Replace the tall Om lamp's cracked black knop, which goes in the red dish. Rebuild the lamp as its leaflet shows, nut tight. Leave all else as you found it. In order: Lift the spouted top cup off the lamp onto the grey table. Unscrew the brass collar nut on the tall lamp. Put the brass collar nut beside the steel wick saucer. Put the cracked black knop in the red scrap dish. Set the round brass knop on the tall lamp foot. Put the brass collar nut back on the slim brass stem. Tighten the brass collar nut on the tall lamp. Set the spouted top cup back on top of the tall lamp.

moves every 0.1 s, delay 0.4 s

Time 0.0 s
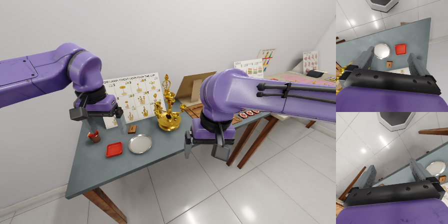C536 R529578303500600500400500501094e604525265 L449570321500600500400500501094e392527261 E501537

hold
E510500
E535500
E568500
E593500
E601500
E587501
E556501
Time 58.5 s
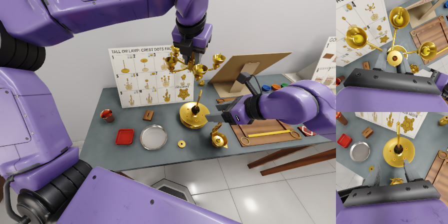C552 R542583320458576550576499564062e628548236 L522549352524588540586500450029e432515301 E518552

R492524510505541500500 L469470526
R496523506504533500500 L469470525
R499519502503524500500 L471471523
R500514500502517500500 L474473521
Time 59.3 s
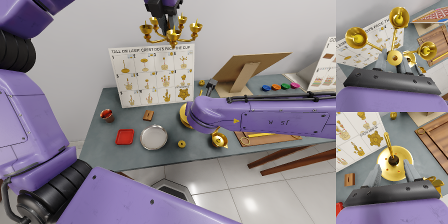C552 R532593331517571568597500476062e597527264 L503532370524589540586499450029e428515300 E518552

L499495499
hold
hold
hold
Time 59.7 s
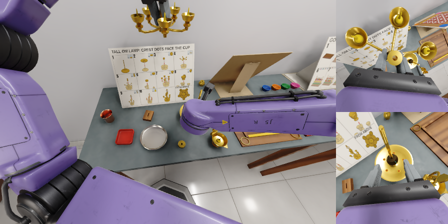C552 R532595331523571567595500468062e593526266 L497527375524588540587500450029e429515301 E518552

hold
R500499498 L500496497
L500496496
hold
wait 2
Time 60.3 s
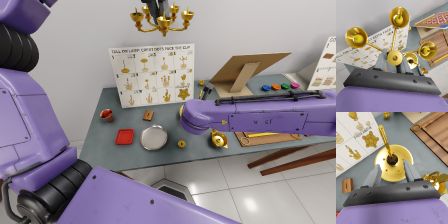C552 R532595331523571567595500468062e593526266 L497527375524588540587500450029e429515301 E518552

R500499499
hold
R501502502
R502507507
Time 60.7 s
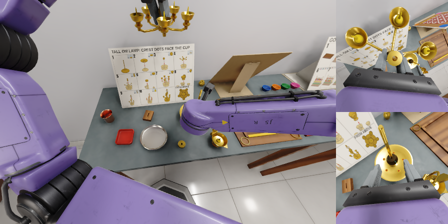C552 R532595331523571567595500468062e593526266 L497527375524588540587500450029e429515301 E518552

R504514513
R507519519
R507521520
R507519518
R505515514 L500496498
R504511510
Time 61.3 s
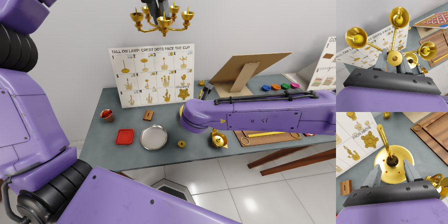C552 R533598334523571567595500468062e593528267 L497527375524588540587500450029e429515301 E518552

R503508507
hold
hold
hold
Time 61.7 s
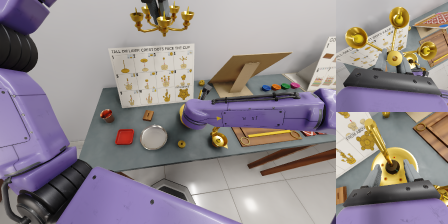C552 R535604340523571567595500468062e593532271 L497527375524588540587500450029e429515301 E518552

hold
R500499499500500500460
R500499499500500500460
R500499499500500500460
R500499499500500500490
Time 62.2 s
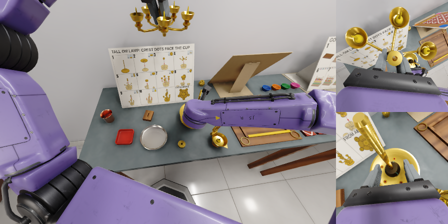C552 R536605342523571567595500468062e593533272 L497527375524588540587500450029e429515301 E518552

R500499499500500500490
R500499499500500500490
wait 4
R500490499
R500479499
R500463499
R500451498
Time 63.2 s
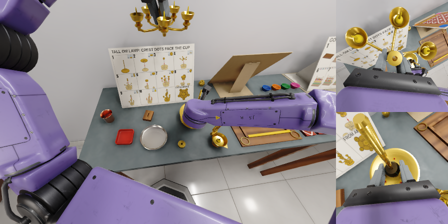C552 R536605342523571567595500468041e593533272 L497527375524588540587500450029e429515301 E518552

R500444498
R499441499
R499439499
R499440498
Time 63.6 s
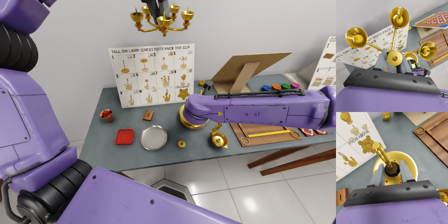C552 R536599341523571567595500468041e594531270 L497527375524588540587500450029e429515301 E518552

R500445498
R497452497501499500500
R487467492501494500500
R474483486501487500500
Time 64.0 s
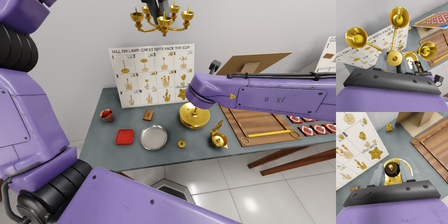C552 R536580342523571567595500468041e594525264 L497527375524588540587500450029e429515301 E518552

R460503478500478500500
R450518472500472500500
R444527468500469500500
R441531466500468500500
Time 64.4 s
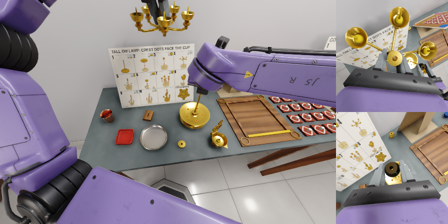C552 R534566340520571568596500471041e594521260 L497527375524588540587500450029e429515301 E518552

R439533465500467500500
R439534464500467501500
R439534463500466501500
R440534463500466501500
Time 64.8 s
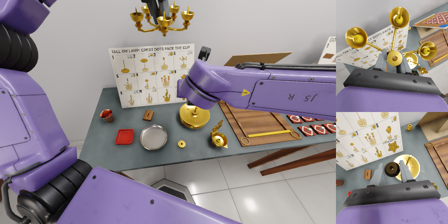C552 R518572333500571571600499500041e595523261 L497527375524588540587500450029e429515301 E518552

R440534462500466501500
R440534461500467501500
R440534461500467501500
R442532462500467501500
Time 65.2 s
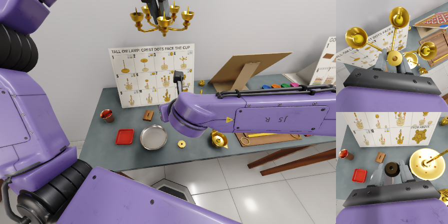C552 R499583322475571566593499535041e594528267 L497527375524588540587500450029e429515301 E518552

R448529465500470500500
R455524470500475500500
R466517480500483501500
R477509490500490501500
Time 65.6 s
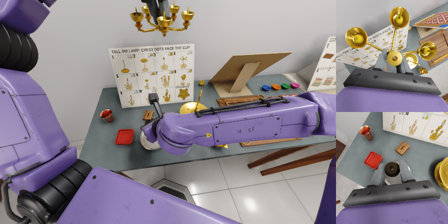C552 R480594311453571553575500566041e588535276 L497527375524588540587500450029e429515301 E518552

R487504496
hold
hold
hold
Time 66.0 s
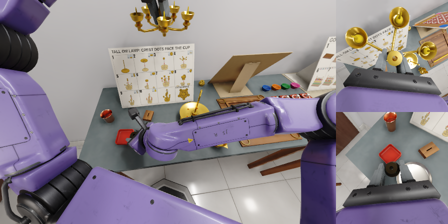C552 R466601302441571539555500583041e580542282 L497527375524588540587500450029e429515301 E518552

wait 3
R493500504
R484502510
R470506519
R461510525
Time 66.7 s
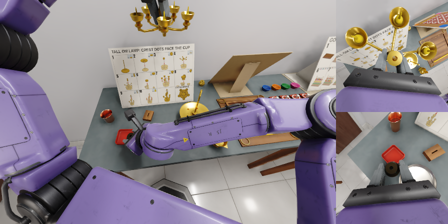C552 R463602302440571537553500585041e578543284 L497527375524588540587500450029e429515301 E518552

R464519523
R473527517
R485530509
R493528504
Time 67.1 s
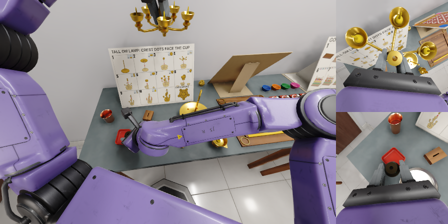C552 R459603305440571537553500585041e573544285 L497527375523588540587500450029e429515301 E518552

R498522501
R500517499
R500510498
hold
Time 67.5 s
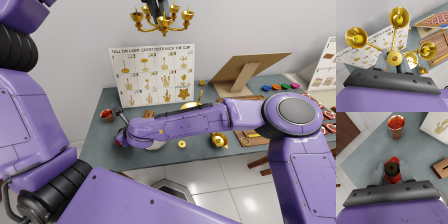C552 R449611312440571537553500585041e563550288 L497527375524588540587500450029e429515301 E518552

hold
hold
R501500499500500500510
R500500499500500500506
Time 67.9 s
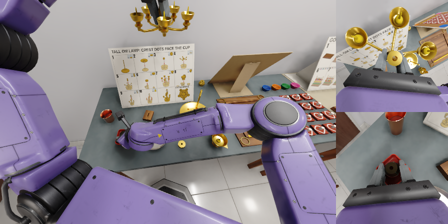C552 R449618312440571537553500585041e562554289 L497527375524588540587500450029e429515301 E518552

hold
R500499499
hold
R500490499
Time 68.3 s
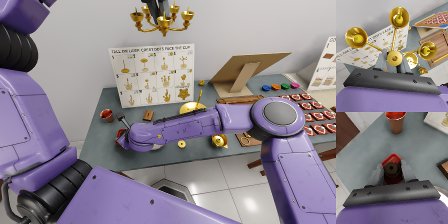C552 R449618312440571537553500585050e562554290 L497527375524588540587500450029e429515301 E518552

R501481499e502486496
R502467498
R505459499500500500508
R518458506501502500500
R534463515501505500500
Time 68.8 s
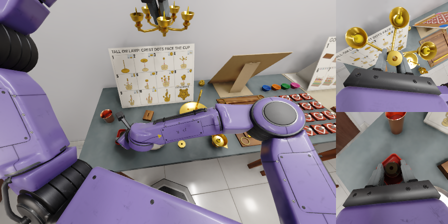C552 R449617312440571537553500585047e562554289 L497527375524588540587500450029e429515301 E518552

R547467524501508501500
R553470530501509501500
R555470534501510501500
R556471535501510501500
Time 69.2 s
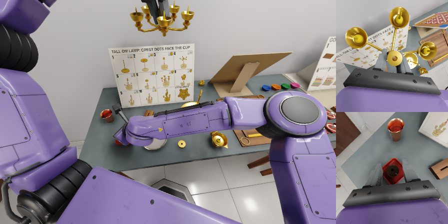C552 R450606313440571538554500584055e565547287 L497527375524588540587500450029e429515301 E518552

R557472536501511501500
R558472536502511501500
R558473537502512501500
R558474536502512501500
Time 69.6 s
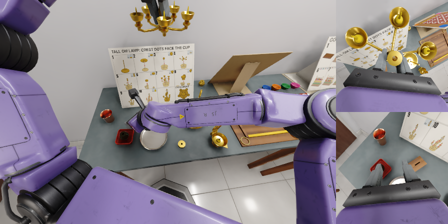C552 R466596322443569544561500579055e578543283 L497527375524588540587500450029e429515301 E518552

R558475537502513501500
R558475537501513501500
R559476537501513501500
R560478537502514501500
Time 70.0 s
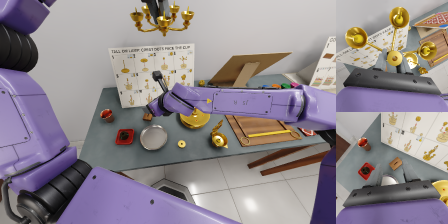C552 R487586335449568553571499570055e594541276 L497527375524588540587500450029e429515301 E518552

R561480537502514501500
R561482538502515501500
R561484538502516501500
R562488538503518501500
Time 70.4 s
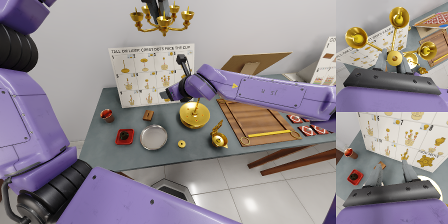C552 R503579346455567559579500561055e601541271 L497527375524588540587500450029e429515301 E518552

R563495538503520501500
R562504537504523501500
R556522533504525500500
R546538528504526500500
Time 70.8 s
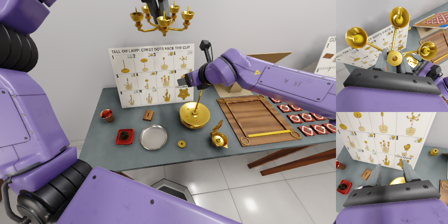C552 R523573358464565567588500547055e606541267 L497527375524588540587500450029e429515301 E518552

R535551526504526500500
R526556527504524501500
R521555534504520500500
R517550542504516500500
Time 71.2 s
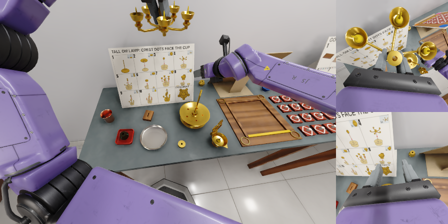C552 R542574370480562576597500525055e609542265 L497527375524588540587500450029e429515301 E518552

R513541551503511500500
R510532556502507500500
R507523554
R505516548
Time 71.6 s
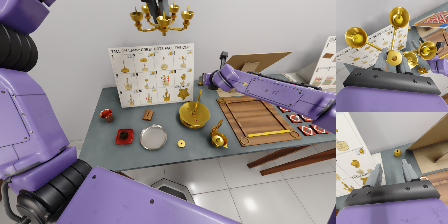C552 R553591380501559581600500498055e605547271 L497527375524588540587500450029e429515301 E518552

R503510535
R501506524
hold
R499501505
